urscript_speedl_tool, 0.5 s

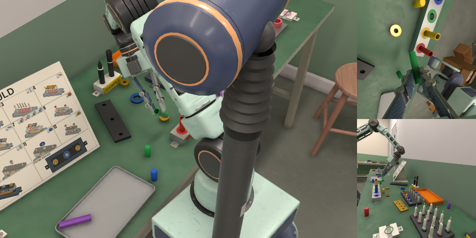R -57 917 980, 39 83 -39, 91 -41 4, 17. Base. Camera 1051, 1 70 71, 100 -1 0

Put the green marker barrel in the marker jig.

speedl(in_tool([0.088, 0.109, -0.027, -0.09, -0.16, -0.67]), a=5)
rq_move(239)
set_base([0.000, 0.000, 0.000])
